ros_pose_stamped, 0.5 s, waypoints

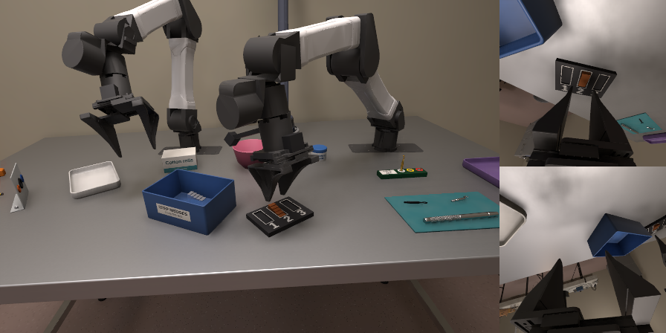R 330 -330 114, 49 25 -84, -21 96 16, 75. L 415 -22 50, 21 19 -96, -65 76 1, 34. Camera 900 -8 332, -90 -11 -42, -10 99 -5
right_pose: {position: {x: 0.3296, y: -0.3305, z: 0.1137}, orientation: {x: -0.083, y: 0.955, z: 0.106, w: 0.263}}
right_gripper: {position: 0.0750}
left_pose: {position: {x: 0.4148, y: -0.0217, z: 0.0501}, orientation: {x: -0.344, y: 0.928, z: 0.052, w: 0.130}}
left_gripper: {position: 0.0342}

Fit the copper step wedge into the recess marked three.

left_pose: {position: {x: 0.4088, y: -0.0202, z: 0.0235}, orientation: {x: -0.331, y: 0.935, z: 0.049, w: 0.119}}
